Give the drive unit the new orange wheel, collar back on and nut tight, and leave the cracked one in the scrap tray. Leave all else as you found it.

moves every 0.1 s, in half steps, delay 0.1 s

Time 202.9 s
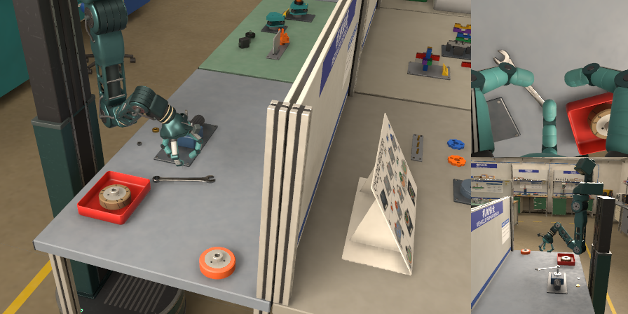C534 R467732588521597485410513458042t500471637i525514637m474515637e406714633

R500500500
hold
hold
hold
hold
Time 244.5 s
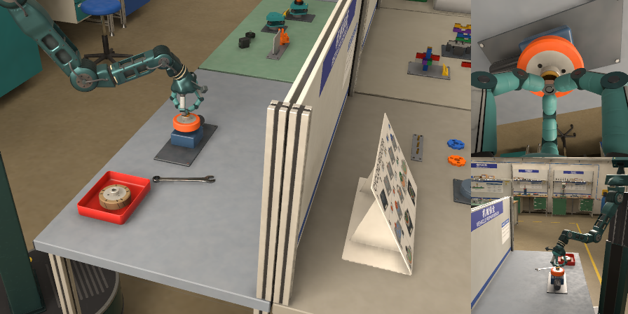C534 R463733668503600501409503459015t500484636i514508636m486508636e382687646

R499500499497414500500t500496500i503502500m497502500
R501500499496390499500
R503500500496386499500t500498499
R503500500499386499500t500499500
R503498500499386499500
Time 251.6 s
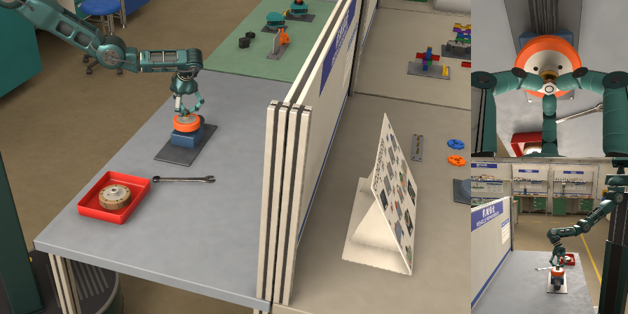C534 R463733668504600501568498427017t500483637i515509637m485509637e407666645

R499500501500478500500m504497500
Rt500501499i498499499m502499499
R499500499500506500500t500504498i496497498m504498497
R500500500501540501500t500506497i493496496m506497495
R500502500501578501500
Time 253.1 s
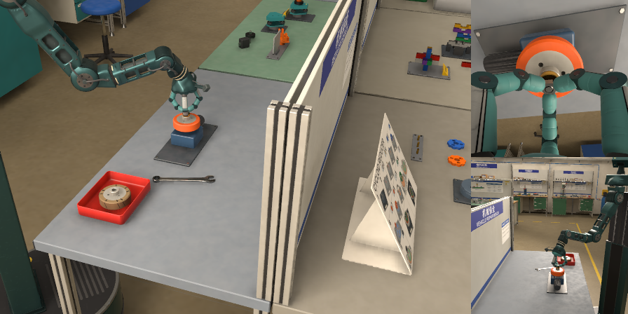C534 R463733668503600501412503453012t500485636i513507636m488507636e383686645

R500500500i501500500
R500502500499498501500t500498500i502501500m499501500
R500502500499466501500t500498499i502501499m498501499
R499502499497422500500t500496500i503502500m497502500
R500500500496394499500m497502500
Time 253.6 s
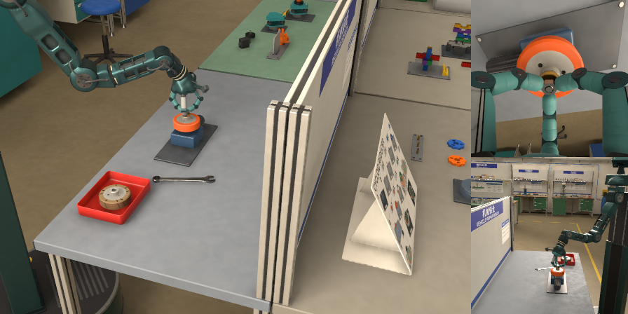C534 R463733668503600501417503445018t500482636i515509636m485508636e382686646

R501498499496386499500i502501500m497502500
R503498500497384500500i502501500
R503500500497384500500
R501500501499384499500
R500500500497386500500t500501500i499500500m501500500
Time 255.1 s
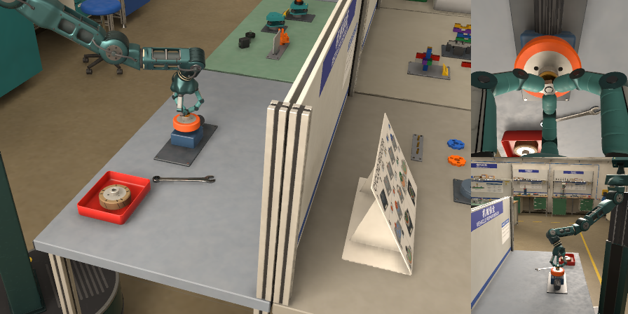C534 R463733668503600501562498422013t500485635i513507636m487507636e409662646

R499498499504612501500t500504498m506497496
R499500499506616500500i494497496m507496496
R500500500504616499500t500505497i493496495m508496495
R500500500503616500500
R500500500503616500500
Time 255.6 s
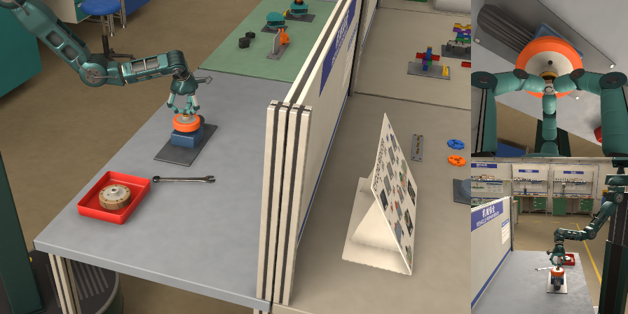C534 R463733668503600501466502406013t500485635i512507636m487507636e392680643

R500500500503616500500
R500498500504606499500t500503498i495497497m505497497
R500500500504564499500t500501499i498499499m502499499
Rt500499500i501500500m499500500
R500500500500500500500t500498500i501501500m499501500
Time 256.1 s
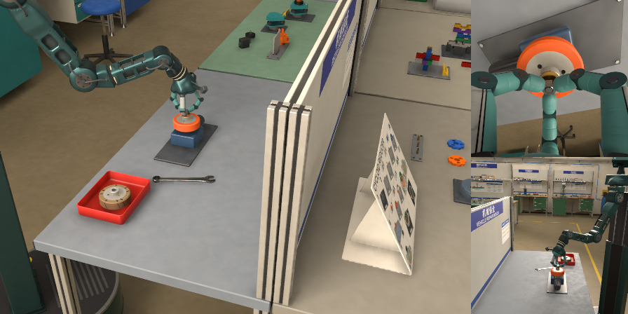C534 R463733668504600501409504459013t500484635i513507636m487508636e381687646

R500500500499488501500t500498500i502501500m498501500
R500502500497448500500t500497500i502501500
R500502500497408500500i503502500m497501500
R500500500497390500500t500498500
R501498499497386500500i502501500m498501500
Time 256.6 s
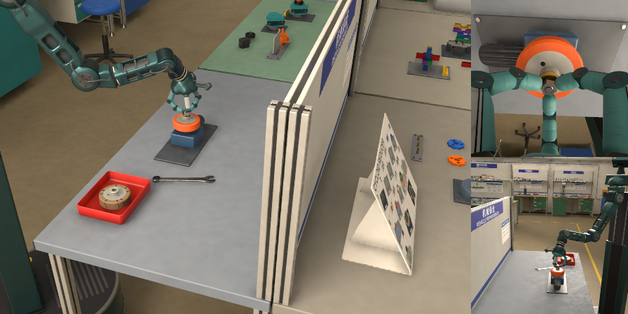C534 R463733668503600501435503424020t500481636i516509636m484509636e384685644

R501498499496384499500t500499501
R503500500497384497500i501501500m499501500
R501500501497384500500
R500498500497388500500t500504500i497499500m503498500
R500498500497392500500t500505500i496498500m504497500
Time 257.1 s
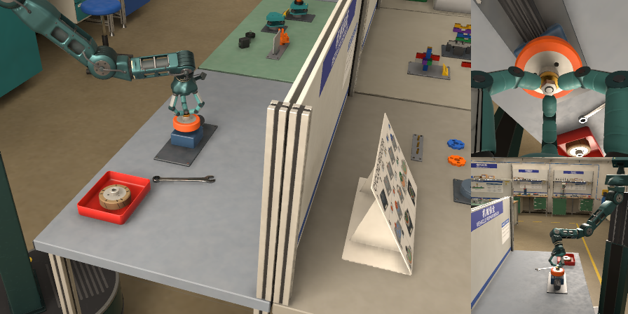C534 R463733668504600501533499406024t500480637i517510636m482510637e399674643

R500500500497400500500t500505500
R499498501497432500500t500499500i496498500m505497500
Ri501500500m504497500
R500500500500494500500t500501499i499500499m501499499
Rt500504498i496498497m504498496
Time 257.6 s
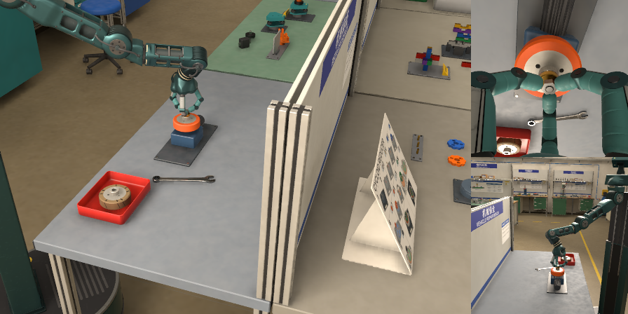C534 R463733668504600501580498440016t500482637i514508637m487507637e412658648

Rt500507497i492496495m507496494
Rt500505497i494496496m506497495
R499500501500504500500t500503498i495497497m505497496
R500500500500534500500
R500500500503572500500t500503498
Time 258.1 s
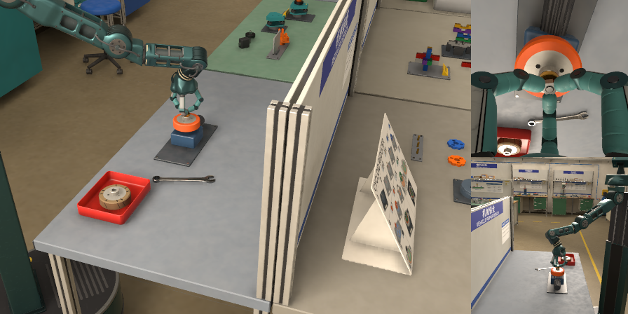C534 R463733668504600501579498438013t500485635i513508635m488507636e412657647

R500500500503598500500t500504498i494497497m506497496
R500500500504608501500i494497496
R500500500504614501500t500505497i493496495m507496495
R500500500504616501500m508496495
R500500500503616500500
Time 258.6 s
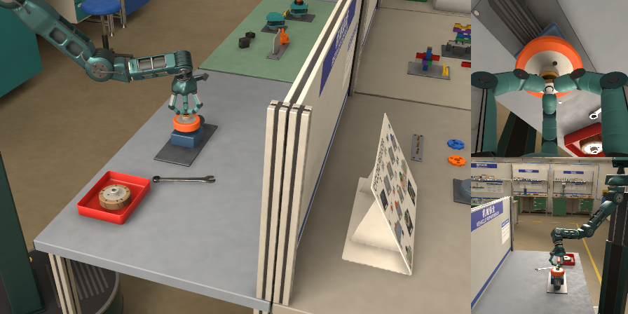C534 R463733668503600501499501400013t500485636i513507635m488507636e397676643

R500500500504616499500
R500500500504616499500
R500500500504614501500
R500500500504588501500t500503499i496498498m504498498
R501500499501544499500t500501500i499500500m501500500
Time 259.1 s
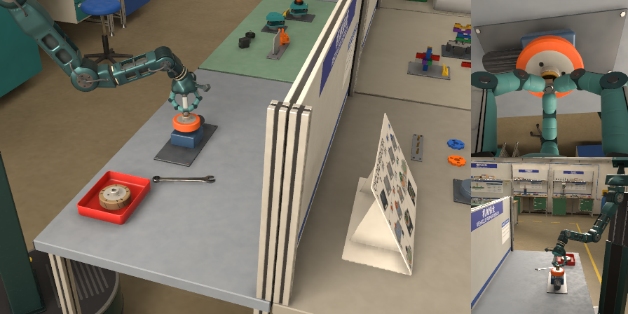C534 R463733668503600501414503449013t500485636i513507635m488507636e383686645

Rt500499500i501500500m499501500
R500502500500500500500t500498500i502501500
R500502500500474500500t500497499m498501499
R499502499497430500500t500497500i503502500m498501500
R500500500497398500500t500497500m497502500
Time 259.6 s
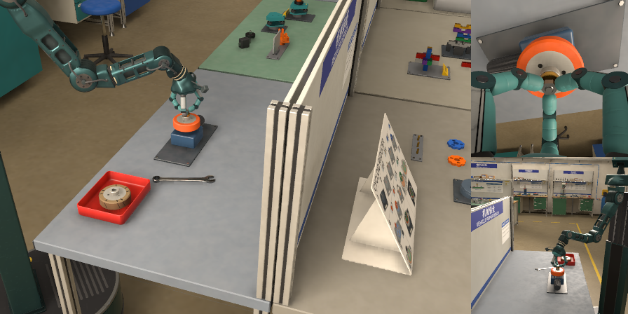C534 R463733668504600501415504448017t500482636i515508636m486508636e382687646

R501500501497386500500m497502500
R501500499497384500500
R501500499496384499500i501501500
R503498500497386497500
R501498501497386500500
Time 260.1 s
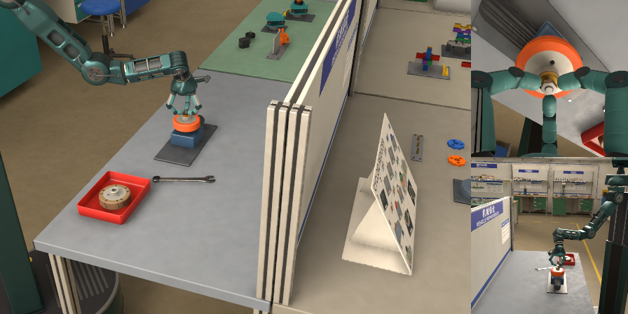C534 R463733668504600500501500400023t500480636i517510636m482510636e394679643

R500498500497390500500t500505501i496498501m504498501
R501498501497396500500
R500500500497412500500t500505500m504498500
R499498501497446500500t500499500i495497500m505497500
Rm505497499
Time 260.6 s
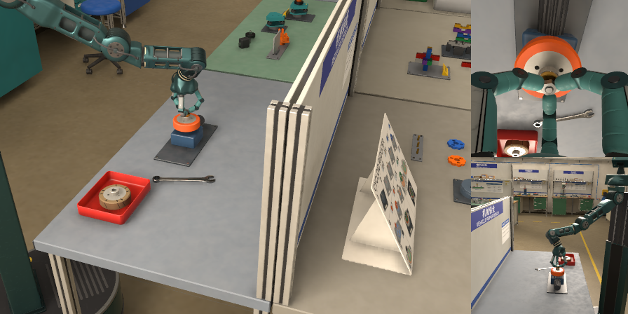C534 R463733668504600501578498438016t500484637i514508637m486508637e411660647

R500500500500498500500t500501498i498499498m502499498
R500502500501510501500t500505497i495497495m505497495
R500502500501544501500t500507496i492496493m508496493
R500500500503578500500t500504498i494497496m506497496
R499500499503600500500
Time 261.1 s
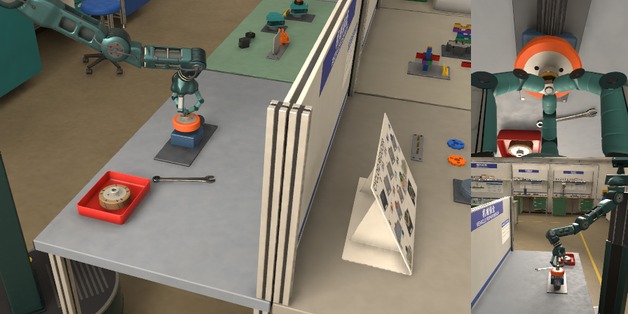C534 R463733668503600501567499426013t500485635i513507636m488507636e411660647

R499498499503608500500t500504498i494497496m507496495
R499498499504614501500t500505497i493496495
R500500500506616500500i492496495m508495494
R500500500504616499500
R499498499503616500500
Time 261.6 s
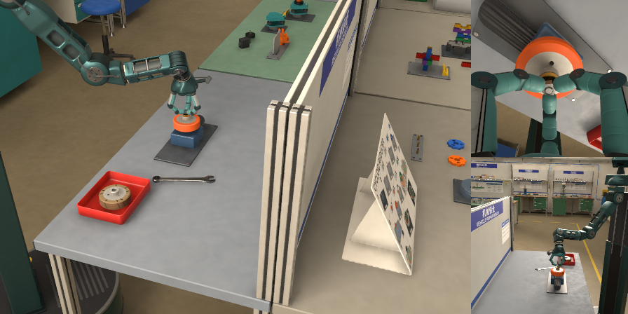C534 R463733668503600501474502404012t500485635i512507636m488507636e393679643

R500498500504616501500
R500498500504614501500i493496496m507496495
R500498500503580500500t500502499i497498498m503498498
R500498500501534499500t500499500i501500500m500500499
Rm499500500
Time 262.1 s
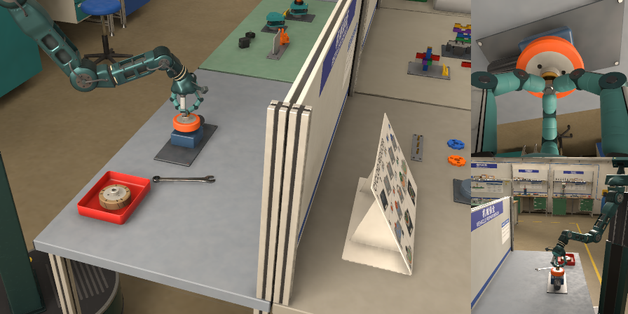C534 R463733668503600501409503459013t500485636i513507636m487507637e382687646

R500500500500498500500t500498500i501501500m499501500
R500502500497466500500t500498499i502501499m499501499
R499502499497422500500t500496499i503502499m497502499
R499500499497392500500t500498500
R500500500497386500500t500498501i503502500m497502500
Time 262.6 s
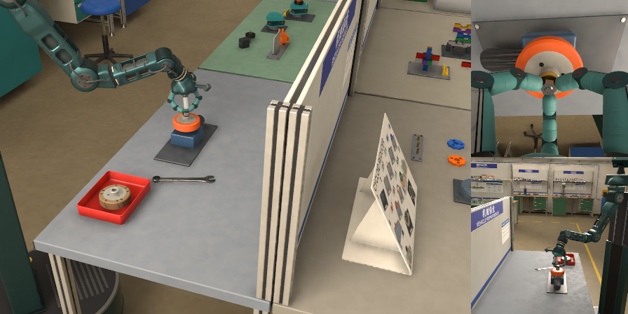C534 R463733668503600501429503430020t500481635i515509636m484509636e383686645

R503500500497384500500i502501501
R503500500497384500500
R501498501499384499500
R501498501497386497500t500501500i499500500m501500500
R500498500496392499500t500505500i496498500m504498500
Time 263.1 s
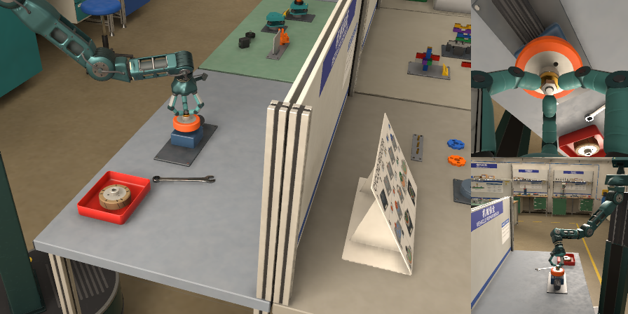C534 R463733668504600501525500403024t500480636i518510636m482510636e398675643

R500498500497398500500
R500500500497418500500t500504500i496498500m504498500
R499500501499454501500t500498500i499500500m504498500
Rt500498500m504498500
Rt500500499i498499499m501499499
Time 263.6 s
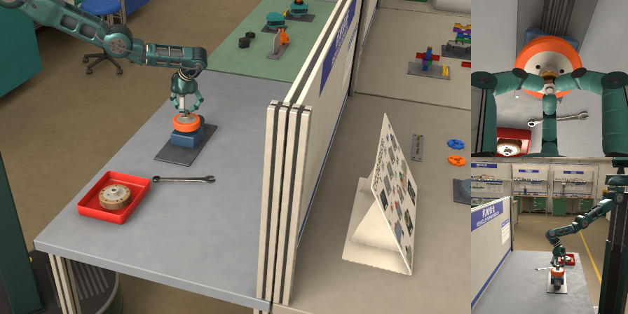C534 R463733668503600501580498440016t500483636i514508637m487508637e412657648

R500500500501514499500t500504498i495497497m504498497
R501500501501550499500t500507497i491495495m507496495
R500500500501582501500t500506497i491495494m508496494
R500500500504602501500i493496496m507496495
R500500500504612501500i493496495m508496494
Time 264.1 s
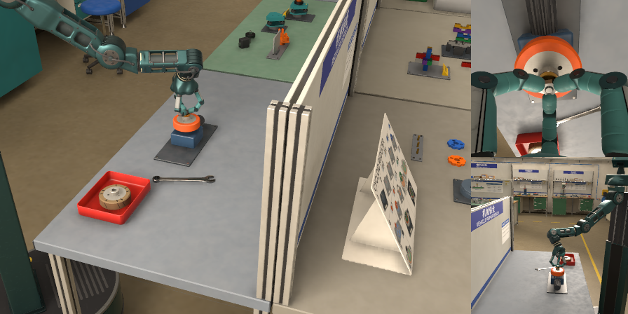C534 R463733668503600501550499413013t500485635i513507636m487507636e407666645

R499500499503616500500
R500500500503616500500
R500500500504616499500
R500500500506616500500
R500500500504614501500
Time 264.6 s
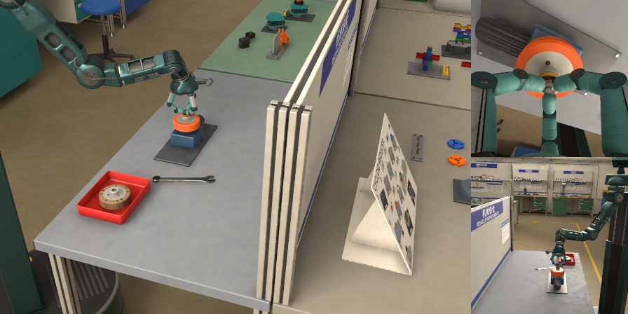C534 R463733668503600501450502413013t500485635i512507636m487507636e389682643

R500500500504610501500i494497496m506496495
R500500500501572499500t500502499i498499498m502499498
Rt500499500i501500500m499500500
R500500500500502500500i501501500
Rt500498500i502501500m498501500
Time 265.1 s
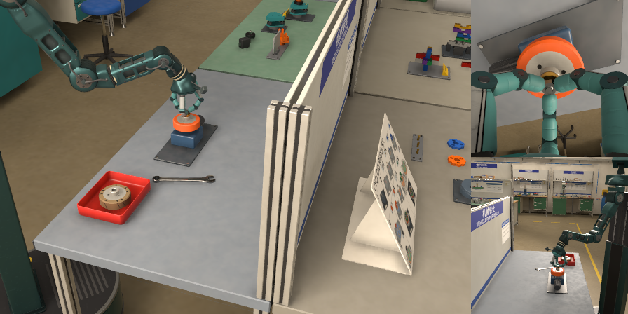C534 R463733668504600501409504459015t500484636i513508636m486508636e381687646

Rt500497500i502501500m498501500
Rt500496500i503502500m497502500
Rt500498500
R500500500500490500500t500499500i502501500m498501500
R500500500497450500500
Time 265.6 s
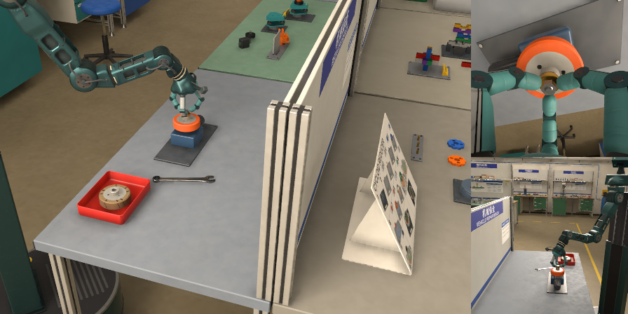C534 R463733668503600501409504458022t500480636i517510636m483510636e381687646

R500500500497410500500i501501500
R501500499497388500500
R501500499499386499500
R503500500499384499500t500499500m499500500
R501500501496384499500t500499500
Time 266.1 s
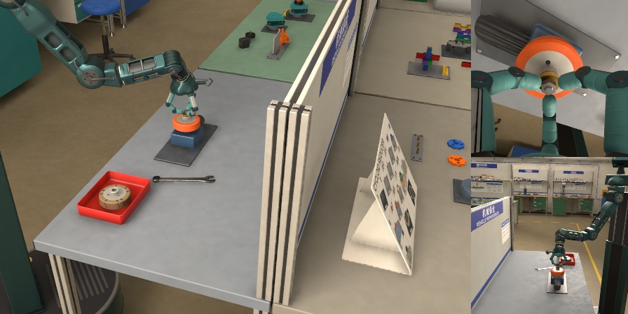C534 R463734668503600501471502404024t500480636i518510636m483510636e389682643

R501498501496384499500t500499501
R501498501497388500500t500503501i498499500m503498500
R500498500497394500500t500505500i496498500m504498500
R500500500497402500500t500505500m504498500
R499500501497430500500t500504500i496498500m504498500
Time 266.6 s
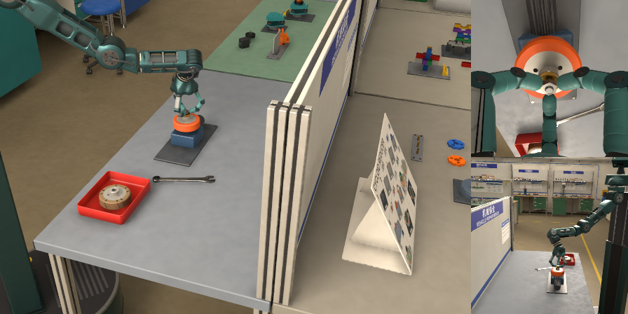C534 R463734668504600501565498424019t500482636i516509636m485509636e406666645

R499498501500468500500t500499500i496498500m504498500
Ri496498501m501500500
R499500499500502500500t500501499i499499499m502499498
R500502500500528500500t500505498i496498496m505497496
R500502500501564501500t500507497i493496494m508495494
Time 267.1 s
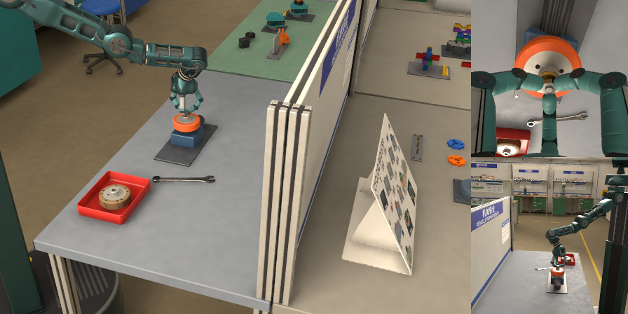C534 R463733668504600501579498439015t500483636i513508637m487508637e412657648

R499502499503588500500
R499500499503604500500t500505497m508495494
R500500500504612501500i493496495
R500500500506616500500
R500500500506616500500
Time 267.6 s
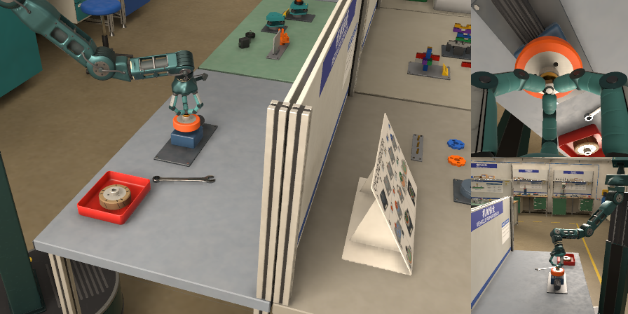C534 R463733668503600500505500400013t500485636i513507636m487507636e399675643

R499500499504616499500
R500500500503616500500
R500500500504616501500
R500500500506602500500t500503498i495498498m506497497
R500500500503558500500t500501499i499499499m502499499
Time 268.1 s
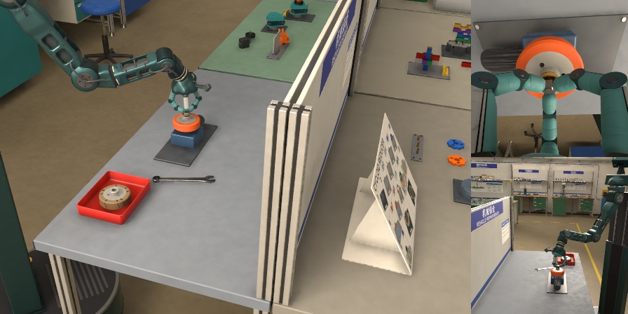C534 R463733668503600501417503445013t500485636i513507635m487507636e383686645

R500500500500518500500t500499500i501500500m499500500
Rt500498500i501501500m499501500
R500502500499484499500t500498500i502501500m498501500
R499502499497444500500t500497500i502501500m498501500
R499502499497406500500t500497500i503502500m497502500
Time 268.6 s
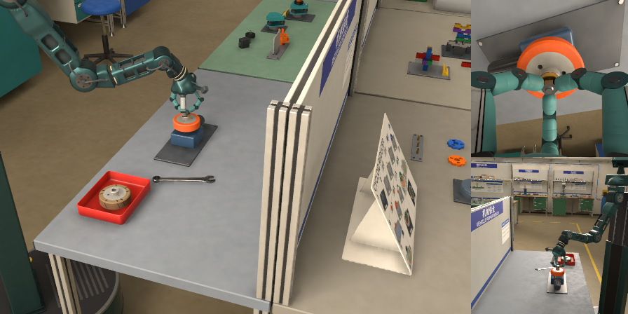C534 R463734668504600501413504451017t500483636i514508636m485508637e381687646

R501498499497388500500
R503500500497386500500
R503500500497384500500
R501500501499384499500t500499500i501501500
R501498501497386497500
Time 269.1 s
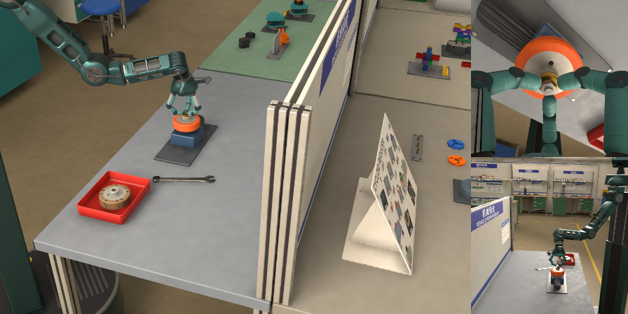C534 R463734668503600501494501400023t500480636i517510636m483510637e393680643

R500498500496390499500t500504501i497498501m504498500
R500498500497396500500
R501498501497406500500t500505500i496498500m504497500
R499500501497434500500t500499500i495497500m505497500
R499500501499470501500i495497500
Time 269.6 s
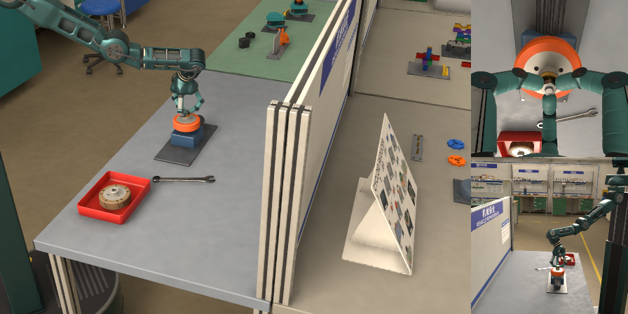C534 R463733668504600501576498435016t500483637i514508637m486508637e410661646

Rt500500499i499500499m501499499
Rt500504498i497498496m504498496
R497502500500528500500t500506497i493496494m507496494
R500500500503564500500t500505497
R500500500503588500500t500504498i494497496
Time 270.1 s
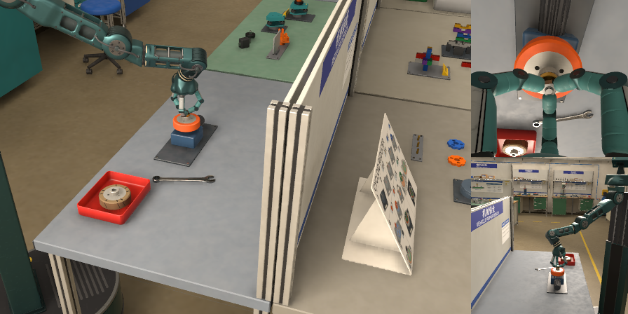C534 R463734668503600501572498430013t500485635i513507636m487507636e412658647

R499498499503602500500i494496496m507496495
R499498499503612500500t500505497i493496495m508495494
R500500500504616501500i492496495
R500500500506616500500
R499498501504616499500
